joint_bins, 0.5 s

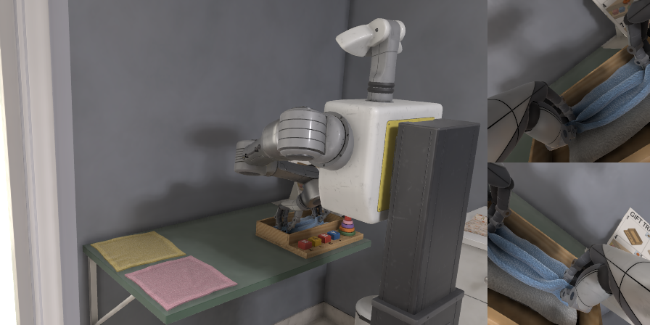R joints 19 76 -65 109 -11 -36 98, 548 -413 46, 19 0 -98, 98 0 19, 5, tips 18 44 133, 25 64 136, 7 65 136, -11 58 131. L joints 76 -6 -90 69 -154 80 -77, 550 -228 45, 19 0 -98, -98 1 -19, 5, tips 18 -45 132, 24 -66 135, 6 -67 136, -11 -62 132. Torso joints 787. Base. Camera -603 1005 669, 74 -64 -22, -65 -76 4

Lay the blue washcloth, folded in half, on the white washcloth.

127 127 129 127 126 128 129 0 128 127 128 128 128 128 128 128 128 128 128 128 128 128 128 127 128 127 128 0 128 128 128 128 128 128 128 128 128 128 128 128 128 128 128 128
